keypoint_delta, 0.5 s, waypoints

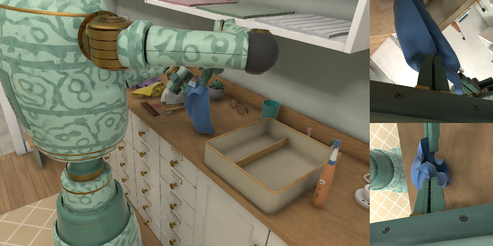R 80 375 964, -24 91 34, 77 -4 64, 2. L 38 459 1037, 48 29 -83, 62 -78 8, 2. Base. Camera 600, 2 49 87, 100 -3 0

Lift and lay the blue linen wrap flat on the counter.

R500500500503500503496500497 L492495509502497500496504500 B500500500
